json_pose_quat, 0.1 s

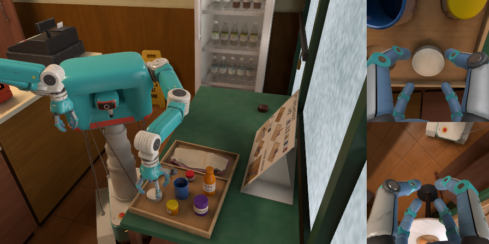R 329 -164 221, 0 -1 -100, 54 84 -1, 32, tips 0 -22 123, 23 0 123, 0 23 123, -23 0 123. L 606 118 62, 0 1 -100, 99 14 0, 68, tips 0 41 123, 41 0 123, 0 -41 123, -41 0 123. Base. Camera 1353 46 841, -81 21 -55, 27 96 -3
{"right": {"position": [0.329, -0.164, 0.221], "rotation": [0.001, 0.282, 0.959, -0.004], "gripper": 0.032, "thumb": [0.000, -0.022, 0.123], "index": [0.023, 0.000, 0.123], "middle": [0.000, 0.023, 0.123], "ring": [-0.023, 0.000, 0.123]}, "left": {"position": [0.606, 0.118, 0.062], "rotation": [0.004, -0.657, -0.754, -0.003], "gripper": 0.068, "thumb": [0.000, 0.041, 0.123], "index": [0.041, 0.000, 0.123], "middle": [0.000, -0.041, 0.123], "ring": [-0.041, 0.000, 0.123]}, "base": [0.000, 0.000, 0.000]}

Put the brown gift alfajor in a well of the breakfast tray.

{"right": {"rotation": [0.002, 0.282, 0.959, -0.004], "index": [0.023, 0.000, 0.124]}, "left": {"position": [0.598, 0.130, 0.105], "rotation": [0.005, -0.657, -0.754, 0.001], "gripper": 0.077, "thumb": [0.000, 0.046, 0.123], "index": [0.045, 0.000, 0.123], "middle": [0.000, -0.045, 0.123], "ring": [-0.046, 0.000, 0.123]}}
